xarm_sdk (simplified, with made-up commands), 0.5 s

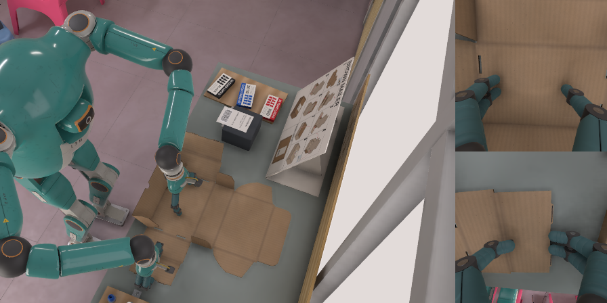R 524 -289 5, 1 10 -99, 2 -99 -10, 48, tips 0 -32 130, 12 33 132, -12 33 132. L 521 -36 20, 21 3 -98, 2 -100 -2, 99, tips 0 59 146, 12 -58 147, -12 -58 146. Base. Camera 813 -632 1358, -14 52 -84, 93 36 6
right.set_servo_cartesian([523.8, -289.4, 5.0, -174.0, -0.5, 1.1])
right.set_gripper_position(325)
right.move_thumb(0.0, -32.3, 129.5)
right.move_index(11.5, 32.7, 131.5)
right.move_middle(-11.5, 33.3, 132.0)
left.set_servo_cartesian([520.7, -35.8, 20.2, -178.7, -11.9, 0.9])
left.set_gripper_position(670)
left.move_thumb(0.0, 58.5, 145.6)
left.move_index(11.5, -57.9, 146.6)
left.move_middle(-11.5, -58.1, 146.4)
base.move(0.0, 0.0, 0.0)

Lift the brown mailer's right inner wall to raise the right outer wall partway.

right.set_servo_cartesian([523.6, -265.2, 34.9, -194.7, -0.3, 1.1])
right.set_gripper_position(240)
right.move_thumb(0.0, -31.6, 129.9)
right.move_index(11.5, 26.9, 130.1)
right.move_middle(-11.5, 26.2, 130.5)
left.set_servo_cartesian([520.6, -35.7, 3.0, -179.8, -11.8, 1.1])
left.set_gripper_position(570)
left.move_thumb(0.0, 53.4, 146.6)
left.move_index(11.5, -58.0, 146.5)
left.move_middle(-11.5, -29.3, 147.5)
base.move(0.0, -0.1, 0.0)
